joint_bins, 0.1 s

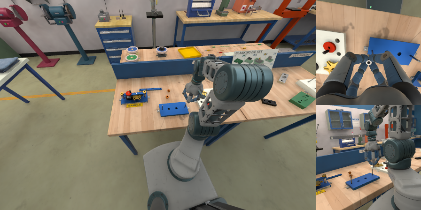R joints 45 -28 -11 133 1 58 -62, 413 -192 112, 0 -1 -100, 71 70 0, 10, tips 0 -13 157, 15 0 157, 0 16 157, -14 0 157. Torso joints 580. Base. Camera 11 145 683, 58 -15 -80, -25 -97 0

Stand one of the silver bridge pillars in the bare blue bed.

126 127 127 129 128 128 130 0 128 128 128 128 128 128 128 128 128 128 128 128 128 128 128 128
